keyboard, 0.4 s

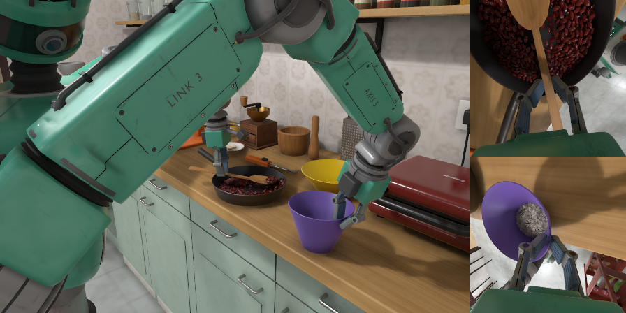R 210 374 644, -19 94 29, 50 35 -80, 6. L -44 410 1004, 8 100 -2, -30 0 -95, 16. Base. Camera 469, -1 34 94, 100 2 0

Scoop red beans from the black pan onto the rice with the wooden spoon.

R> x6 L> a3 r18 w1 k2 l7 x16
